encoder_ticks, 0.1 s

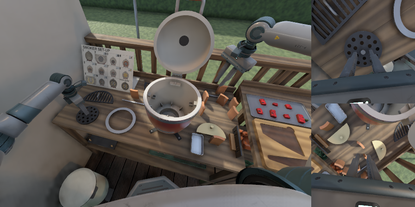R joints 103 70 -103 108 -84 80 -72, 556 -423 283, 8 11 -99, 94 33 12, 24. L joints 52 41 -56 78 61 -90 -21, 661 371 52, 0 1 -100, -75 -66 0, 40. Torso joints 727. Base. Head -9 52. Camera 130 -13 725, 61 -10 -79, -16 -99 0
3214,2844,878,3279,1090,2955,1226,24,2636,2519,1415,2937,2744,1019,1811,40,727,0,0,2048,1941,2639

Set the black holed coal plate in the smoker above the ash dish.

3179,2858,845,3177,1058,2877,1293,24,2637,2521,1416,2941,2745,1017,1812,40,725,0,0,2048,1942,2639
